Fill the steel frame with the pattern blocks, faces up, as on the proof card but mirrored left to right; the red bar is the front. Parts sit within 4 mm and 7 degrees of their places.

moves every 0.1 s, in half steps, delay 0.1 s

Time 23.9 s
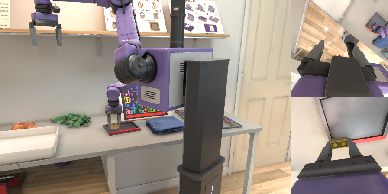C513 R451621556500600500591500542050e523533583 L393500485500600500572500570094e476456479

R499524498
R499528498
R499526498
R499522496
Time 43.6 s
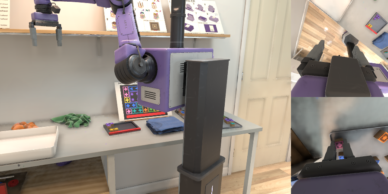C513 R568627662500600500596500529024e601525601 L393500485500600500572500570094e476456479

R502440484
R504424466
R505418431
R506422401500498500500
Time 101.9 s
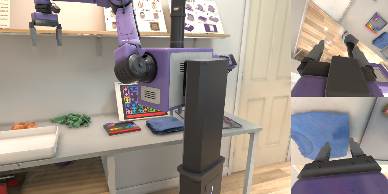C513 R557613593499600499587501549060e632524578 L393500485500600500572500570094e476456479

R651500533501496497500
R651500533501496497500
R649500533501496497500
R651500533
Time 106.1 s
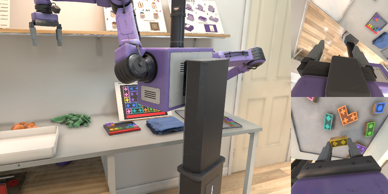C513 R615611605500600501577499563050e647513540 L393500485500600500572500570094e476456479

R352474475498466501500
R348486474498466501500
R347494472500466500500
R347498472500466500500
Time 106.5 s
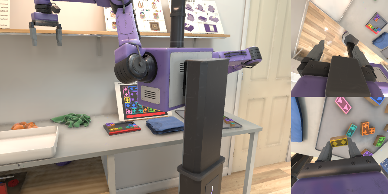C513 R592608602500600500564500576050e645514550 L393500485500600500572500570094e476456479

R347498472500464500500
R347498472501464502500
R348498474501464502500
R347498472501466502500
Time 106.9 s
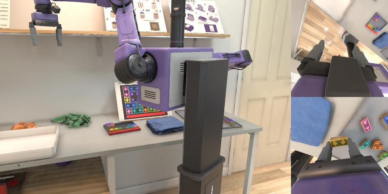C513 R568608598500600500549500587050e639519568 L393500485500600500572500570094e476456479

R347500472500466500500
R347500472500466500500
R347500472498466501500
R347498472499466503500
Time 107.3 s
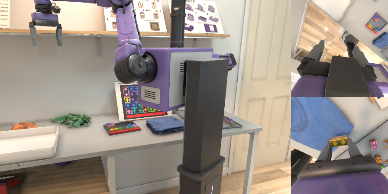C513 R545608594501600500532500595050e623524588 L393500486500600500572500570094e476456479

R348498474501466502500e360526586
R349498472501466502500e354528571
R349500472501466502500
R347500472499464503500
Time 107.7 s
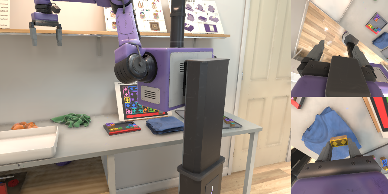C513 R521608591501600500514500599050e600528601 L393500485500600500572500570094e476456479

R347500472499464503500
R346498475501464502500
R348498474501466502500
R348498474501466502500e350514491
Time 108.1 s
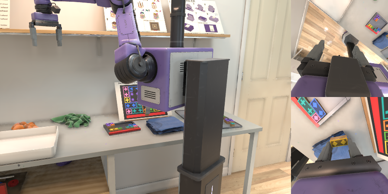C513 R497608587501600500495500600050e576530605 L393500486500600500572500570094e476456479

R348498474501466502500
R348500474501466502500
R355506476501466502500
R362512477499466503500
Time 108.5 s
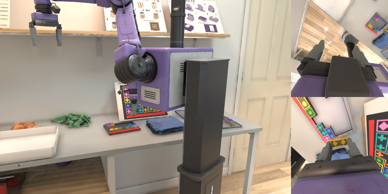C513 R474608583501600500477500597050e553532602 L393500485500600500572500570094e476456479

R380524481499468503500
R399536484499472503500
R423546490501480502500
R444550494501486502500
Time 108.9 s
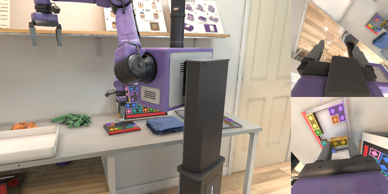C513 R457613580501600500462501592050e536535593 L393500485500600500572500570094e476456479

R465546499501490502500
R481540501
R493528503
R497518503
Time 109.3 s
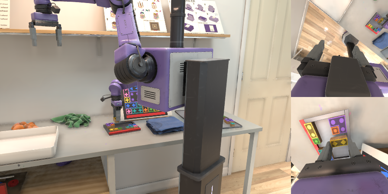C513 R452619580500600500458500591050e531538589 L393500485500600500572500570094e476456479

hold
R501504502
hold
hold
hold
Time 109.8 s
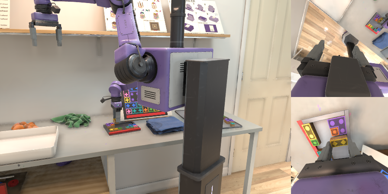C513 R452620580500600500458500591050e531539588 L393500485500600500572500570094e476456479

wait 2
R501502502
R501506504
R501512504500502500500
R501516502
R497516499
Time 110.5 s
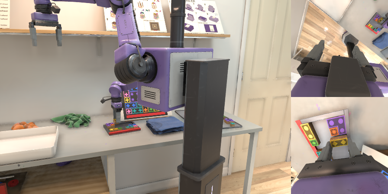C513 R452622581500600500458500591050e531540588 L393500485500600500572500570094e476456479

R497516497
R497516497
R499518498
R498520501
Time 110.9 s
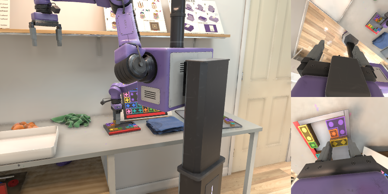C513 R452624580500600500459500591050e530541587 L393500485500600500572500570094e476456479

R499518503
R499514503
R499510503
hold
